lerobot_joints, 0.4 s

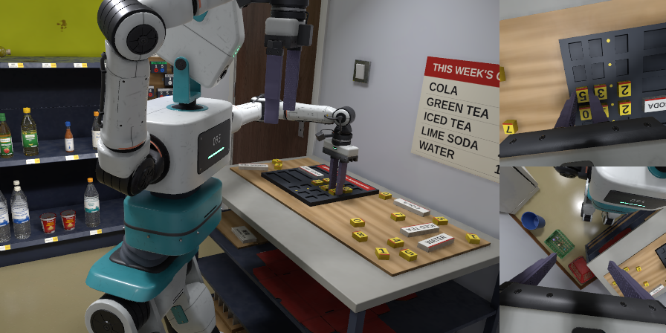R joints 164 23 -124 79 153 -109 46, 340 -153 424, 0 0 -100, 0 100 0, 128. L joints 81 84 -79 97 -91 93 -120, 399 502 40, 0 0 -100, -74 67 0, 27. Torso joints 344. Base. Camera 536 -972 584, -28 91 -31, 95 31 5
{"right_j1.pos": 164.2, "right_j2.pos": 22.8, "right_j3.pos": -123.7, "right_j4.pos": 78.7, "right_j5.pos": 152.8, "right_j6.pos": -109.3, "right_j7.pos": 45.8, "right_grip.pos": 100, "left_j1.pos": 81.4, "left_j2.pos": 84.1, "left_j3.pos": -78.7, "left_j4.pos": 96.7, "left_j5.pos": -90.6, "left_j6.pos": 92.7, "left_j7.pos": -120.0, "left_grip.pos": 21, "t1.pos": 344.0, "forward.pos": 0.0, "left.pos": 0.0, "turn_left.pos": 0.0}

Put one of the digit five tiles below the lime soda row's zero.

{"right_j1.pos": 164.2, "right_j2.pos": 22.8, "right_j3.pos": -123.7, "right_j4.pos": 78.7, "right_j5.pos": 152.8, "right_j6.pos": -109.3, "right_j7.pos": 45.8, "right_grip.pos": 100, "left_j1.pos": 81.2, "left_j2.pos": 84.2, "left_j3.pos": -78.8, "left_j4.pos": 96.8, "left_j5.pos": -90.7, "left_j6.pos": 92.4, "left_j7.pos": -119.9, "left_grip.pos": 33, "t1.pos": 344.0, "forward.pos": 0.0, "left.pos": 0.0, "turn_left.pos": 0.0}
